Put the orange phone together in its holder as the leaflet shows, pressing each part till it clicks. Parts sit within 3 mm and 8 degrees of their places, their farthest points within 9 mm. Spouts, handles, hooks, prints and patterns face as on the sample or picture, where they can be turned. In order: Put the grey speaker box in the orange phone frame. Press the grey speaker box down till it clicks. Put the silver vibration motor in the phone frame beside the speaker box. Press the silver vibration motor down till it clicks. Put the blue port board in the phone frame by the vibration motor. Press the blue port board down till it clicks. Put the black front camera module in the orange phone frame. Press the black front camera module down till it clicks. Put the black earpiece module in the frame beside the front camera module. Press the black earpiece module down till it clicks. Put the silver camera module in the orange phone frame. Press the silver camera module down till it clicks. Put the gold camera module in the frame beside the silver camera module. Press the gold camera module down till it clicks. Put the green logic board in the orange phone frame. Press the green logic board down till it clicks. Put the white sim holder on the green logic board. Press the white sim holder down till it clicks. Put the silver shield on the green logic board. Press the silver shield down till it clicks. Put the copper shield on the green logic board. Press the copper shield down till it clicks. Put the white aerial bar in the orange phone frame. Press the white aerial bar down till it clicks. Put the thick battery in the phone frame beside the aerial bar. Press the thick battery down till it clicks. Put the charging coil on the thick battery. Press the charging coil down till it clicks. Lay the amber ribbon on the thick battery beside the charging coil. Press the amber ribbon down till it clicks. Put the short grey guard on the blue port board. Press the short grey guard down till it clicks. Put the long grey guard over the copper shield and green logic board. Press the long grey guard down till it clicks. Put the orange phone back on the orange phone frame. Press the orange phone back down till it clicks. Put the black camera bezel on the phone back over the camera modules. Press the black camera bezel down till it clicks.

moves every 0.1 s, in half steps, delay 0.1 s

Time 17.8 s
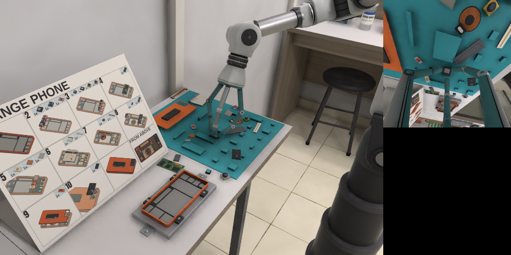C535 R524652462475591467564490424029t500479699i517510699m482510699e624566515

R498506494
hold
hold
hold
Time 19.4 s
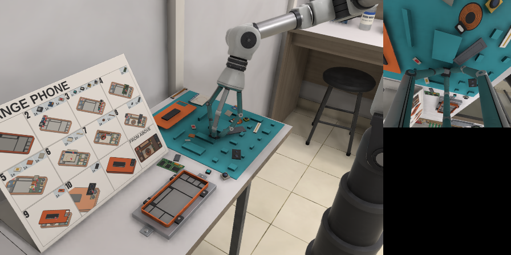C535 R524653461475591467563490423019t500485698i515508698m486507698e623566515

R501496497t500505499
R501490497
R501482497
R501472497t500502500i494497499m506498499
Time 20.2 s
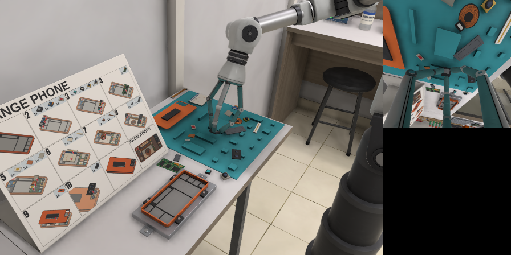C535 R524648461475591467563490423019t500485699i515508699m486507699e624565515

hold
hold
hold
R493492478505488504500
R483488458512474507500
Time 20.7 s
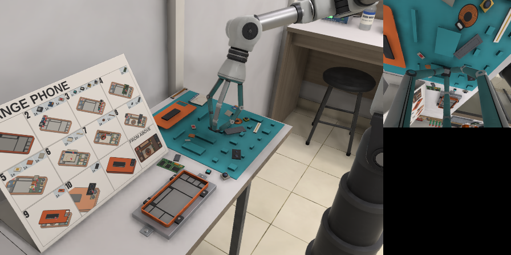C535 R524646461475591467564490423019t500485699i515508699m486507699e624564516

R474486433518450512500
R465488417526432516500
R462490409530418519500
R461490408531412520500
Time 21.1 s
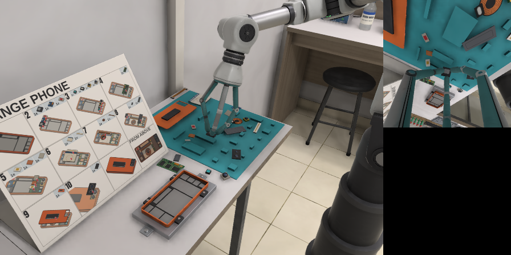C535 R521645453477593470579499439019t500485699i515508699m486507699e615565515

R462492409531410517500e397496476
R462492412528410517500e393492471
R462494412527408515500
R465496413526408514500
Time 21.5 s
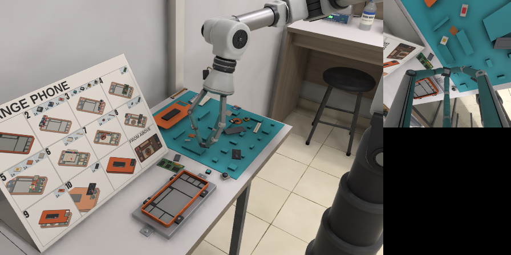C535 R514644437482595476598517492019t500485699i515508699m486507699e598566510

R465496413526408514500
R465496413525408512500
R463496414524406510500
R465496413523406509500
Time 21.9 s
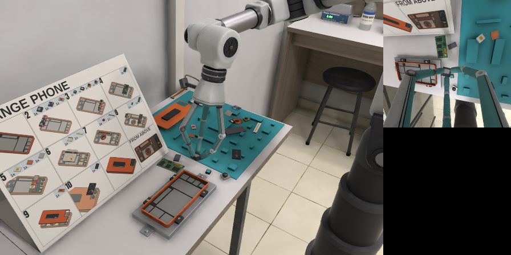C535 R508644424486597481587521545019t500485699i515508699m486507699e580564503

R464496416523406509500
R466498414522406507500
R463500414521404505500
R465500413519404504500
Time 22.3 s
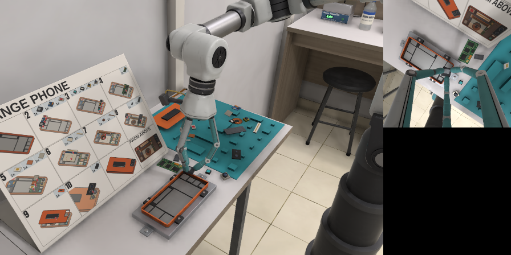C535 R503644413490599487557517581019t500485699i515508699m486507699e564561492

R463500411517404503500
R463500411516404501500i494497498m506498498
R463500411514404500500
R463502411513404498500
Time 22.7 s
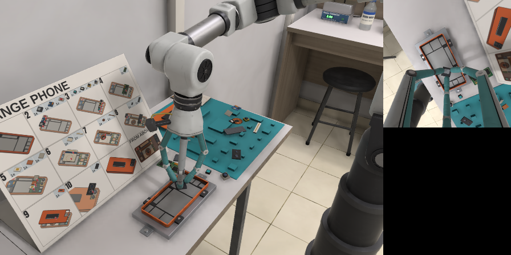C535 R496644397495600493499507600019t500485699i515508699m486507699e550557478

R463504411512408497500t500504498i492496497m507497497
R463506414512416497500t500502499i494497498m505498498
R469508427508434497500
R477508441506452498500
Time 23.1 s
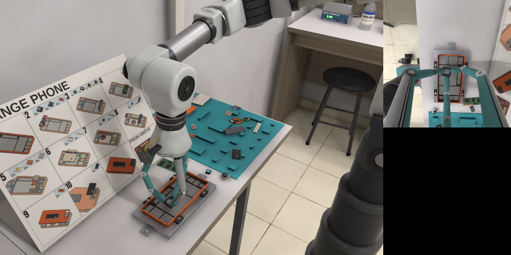C535 R491645385499600498456501590019t500485698i515508699m486507699e540555460

R487506463
hold
R500500493500496500500
hold
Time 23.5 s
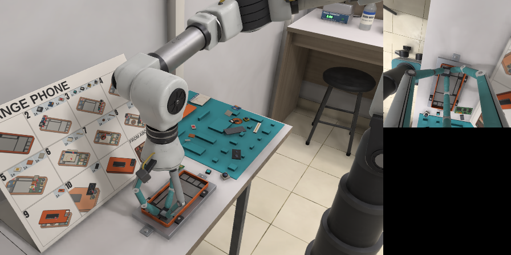C535 R488646378500600500438500579019t500485698i515508699m486507699e536555451

R502498499
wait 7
R501500502
hold
hold
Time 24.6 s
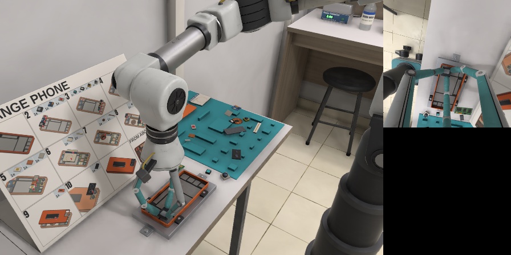C535 R488646378500600500438500578019t500485698i515508699m486507699e536555451

R502498499
hold
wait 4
R503508498
R503516498
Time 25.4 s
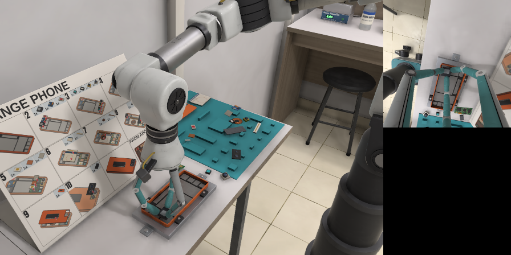C535 R488647378500600500438500578019t500485698i515508699m486507699e536555451

R505520497
R503514498
hold
hold
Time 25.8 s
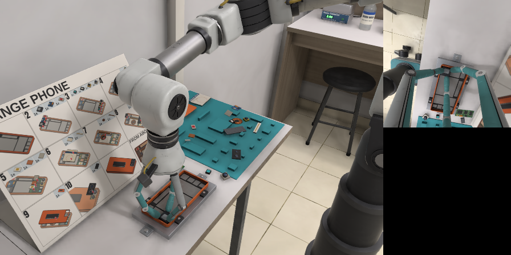C535 R489649378500600500438500578019t500484698i515508699m486507699e537556450

hold
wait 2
Rt500502500i496498499m504499499
Rt500499501i499500500m500501500
R501496497t500497501i502501501m498503501
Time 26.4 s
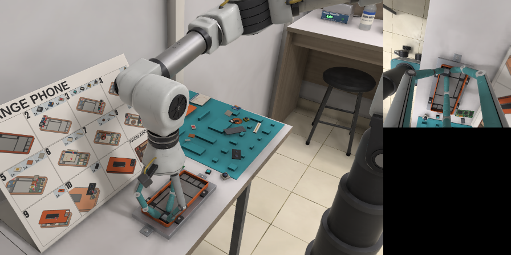C535 R489650378500600500438500579019t500484699i514508699m486506699e537556450

R501490497
R501488497t500497501i502502501m498502501
Rt500497501
R502492499t500499500
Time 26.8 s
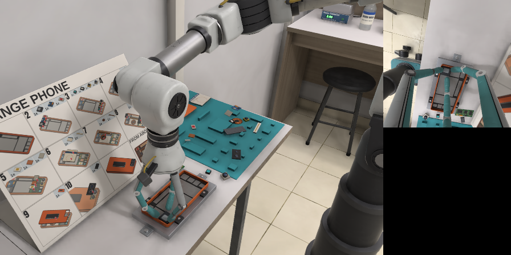C535 R489648378500600500438500578025t500481700i516509700m484509700e537556450

hold
Rt500501500
Rt500501500
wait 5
R507498503500510500500t500505500i495497500m505497500
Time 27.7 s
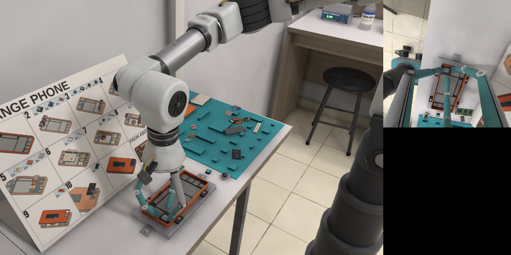C535 R489648378500600500438500578025t500481700i516510700m484509700e537555451

R511498509500520500500
R517498515500528500500t500505500i495496500m505497500
R519498516500530500500t500504499i495496498m505497498
R521498517500530500500t500514495i483490493m516491493
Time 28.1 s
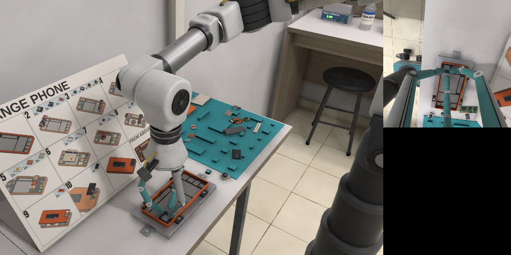C535 R490648380500600500447500585013t500487700i511506700m489506700e537556453

R519500516500528500500t500503499i495498498m504498499
R514506510500520500500t500507498i490495497m509495497
R507514507t500496502i505503502m496503502
R503514501m496503502
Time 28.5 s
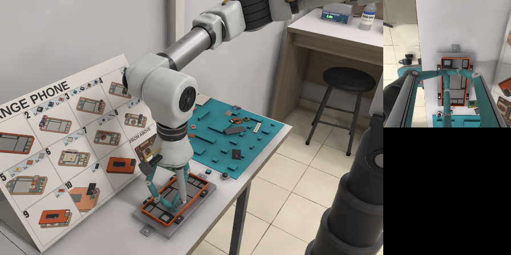C535 R493648382500600500459500591000t500493698i505502698m495502697e539556456

hold
R499504496
R498500494
R497500492
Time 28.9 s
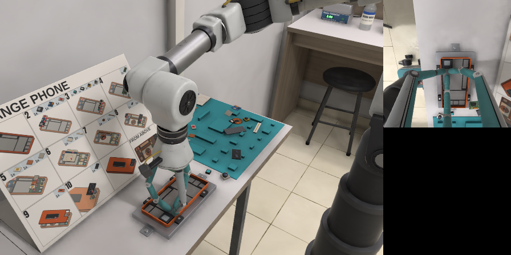C535 R493650383500600500460500592008t500489699i509505699m491505699e539557456

R497498492
hold
hold
R499492496
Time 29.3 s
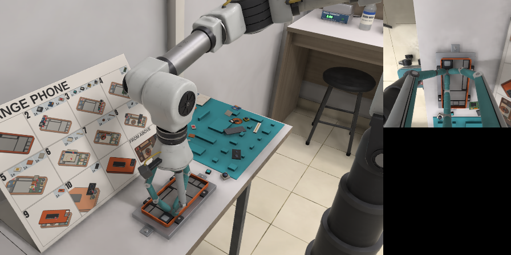C535 R493650382500600500460500592008t500490699i509506699m491505699e539557455

R499486496t500498501i501499501
R492486488
R486490480
R482494474
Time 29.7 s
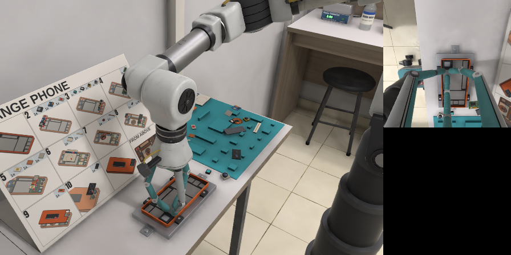C535 R492649382500600500460500592009t500489700i510505700m491505699e538557455

R481496469t500501499
R487502477
R493510486
R498520494
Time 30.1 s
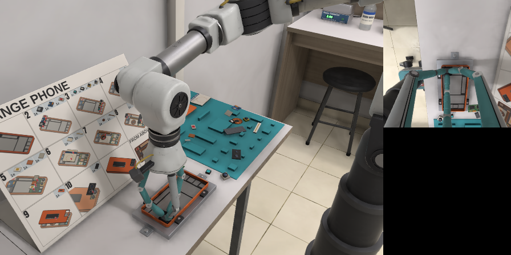C535 R489648377500600500460500592009t500489699i510505700m491505699e537556451

R501528497
R502536499
R502544499
R502544499i499499500
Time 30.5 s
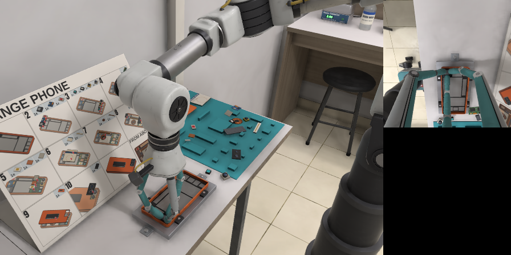C535 R489650377500600500460500592009t500490699i509505699m490506699e537557449

Rt500505499i492495498m508495498
Rt500513495i482489493m518489493
Rt500523491i470481486m530482486
Rt500526489i467479482m532480482
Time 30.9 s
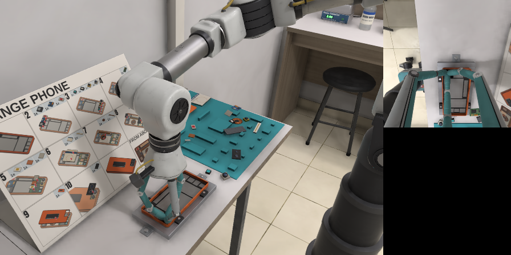C535 R489651376500600499460501592000t500494695i504504695m496503695e537558448

Rt500525489i467480482m532481482
R498522508
R498496508t500524490i468482483m531482483
R498464508
R499426506t500524490i469483483
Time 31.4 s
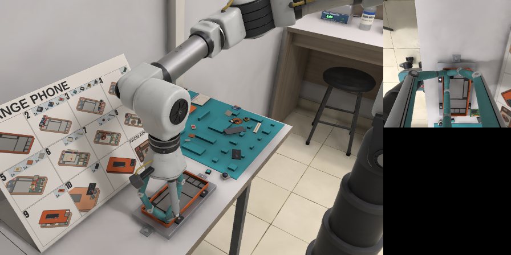C535 R489651376500600499460501592000t500495695i503501695m496501695e537558448

R502412499t500521491i472483484m529484485
R505434497t500518493i476485487m525486488
Rt500515494i479487489m521488489
R502488499t500494504i506503503m495504503
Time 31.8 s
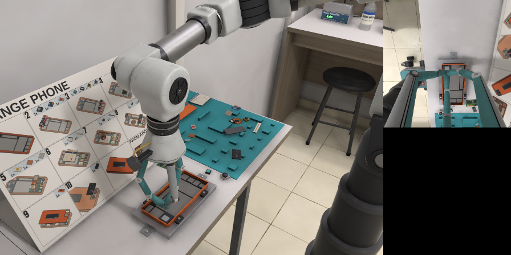C535 R489640377500600500460500592000t500495696i503502696m496502696e536552452

hold
hold
Ri503502501
hold
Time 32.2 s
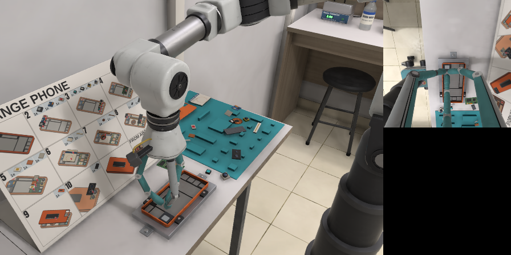C535 R489639377500600500460500592006t500490699i508504699m492505699e536551452

Rm499500500
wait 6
R508498509
R518498519
R525498529
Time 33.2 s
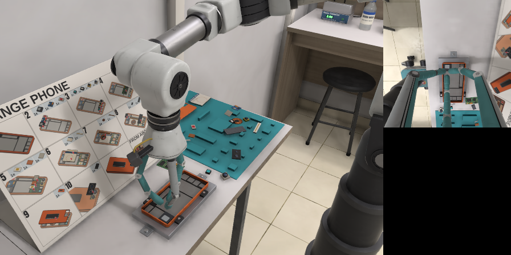C535 R490639378500600500460500592009t500489700i510505699m491505699e536551452

R525506529
R517542522
R511576512
R505574504
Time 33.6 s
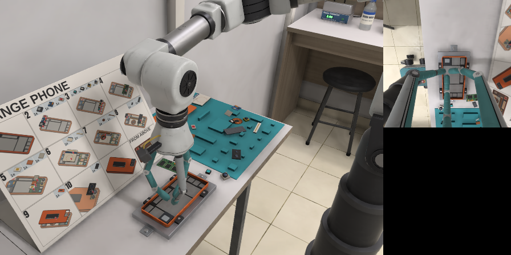C535 R493640382500600500460500592009t500489700i510505699m491505699e538552457

R502546499
R499518496
R498504494
R497500492
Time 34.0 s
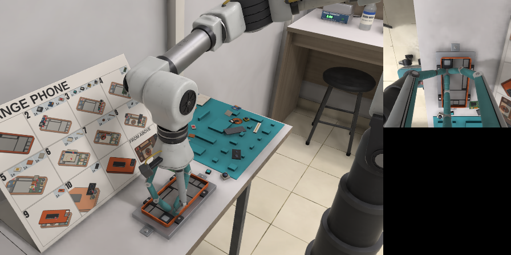C535 R493650383500600500460500592009t500489700i509505699m491505699e539557456

R497500492
Rt500499500
hold
R498492497t500498500
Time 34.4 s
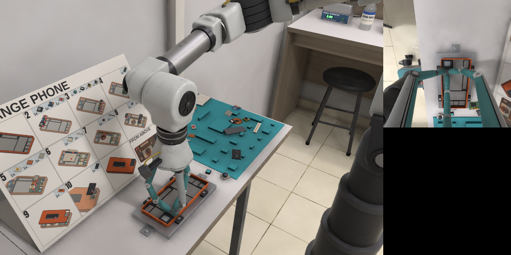C535 R493650382500600500460500592008t500490699i509506699m491505699e539557455

R498486497
R492486488
R489490481
R484494472
